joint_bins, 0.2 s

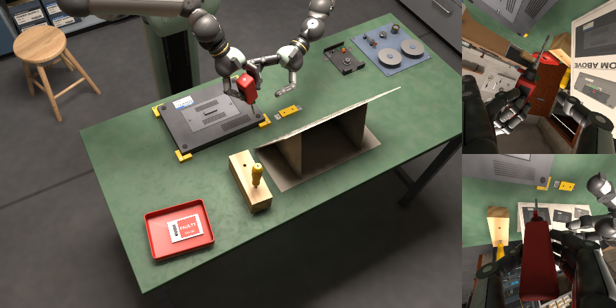R joints 134 26 -110 108 -51 13 77, 577 11 260, 43 37 -82, -29 92 26, 36, tips 0 -28 144, 23 25 147, 0 25 147, -23 23 147. L joints 96 66 -90 116 -26 18 17, 574 90 232, 34 -86 -38, 82 47 -32, 59, tips 0 38 141, 23 -99 132, 0 -39 143, -23 -100 131. Torso joints 652. Base. Camera 1280 -410 1183, -47 25 -85, 45 89 1

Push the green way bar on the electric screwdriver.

146 110 136 149 104 126 173 43 128 128 128 128 128 128 128 128 128 128 128 128 147 129 122 125 87 154 103 134 128 128 128 128 128 128 128 130 128 128 128 128 128 128 128 128
